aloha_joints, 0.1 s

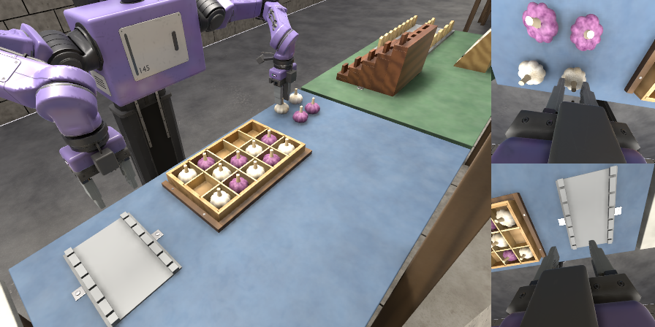R joints 156 58 21 113 -39 -87 56, 452 -340 173, 0 0 -100, 1 -100 0, 60. L joints 150 97 19 136 -69 -105 78, 344 326 55, 0 0 -100, 2 -100 0, 32. Torso joints 709. Base. Camera 933 -426 582, -55 51 -66, 71 70 -5
[2.611, 1.688, 0.339, 2.377, -1.209, -1.825, 1.355, 0.34, 2.730, 1.008, 0.360, 1.967, -0.683, -1.527, 0.981, 0.64, 0.709, 0.000, 0.000, 0.000]

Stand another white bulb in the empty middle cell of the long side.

[2.611, 1.688, 0.339, 2.377, -1.209, -1.824, 1.355, 0.08, 2.729, 1.008, 0.361, 1.967, -0.684, -1.527, 0.981, 0.64, 0.709, 0.000, 0.000, 0.000]
